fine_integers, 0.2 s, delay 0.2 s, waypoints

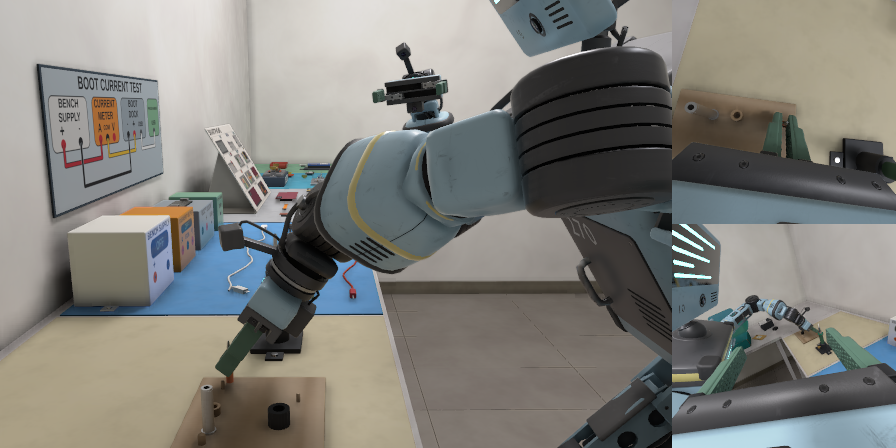R 366 -286 357, 27 96 -8, 95 -27 -12, 110. L 632 206 41, 59 -5 -81, -8 -100 0, 7. Camera 513 830 336, -1 -98 -21, -100 1 0
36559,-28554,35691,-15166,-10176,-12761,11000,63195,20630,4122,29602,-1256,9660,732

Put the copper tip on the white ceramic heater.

36531,-28595,35699,-15179,-10165,-12777,11000,62173,18646,9122,29573,-1389,9736,13
